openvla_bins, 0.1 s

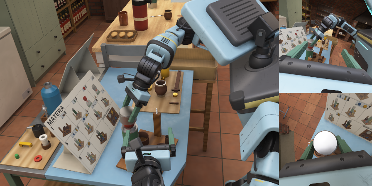R -47 83 1045, -40 86 33, -43 -49 76, 67. L 27 117 753, 5 -51 86, 99 -8 -11, 110. Base. Camera 909, -8 -82 -57

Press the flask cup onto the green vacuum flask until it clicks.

129 133 130 128 128 128 130 128 128 128 128 128 128 255 128 128 128
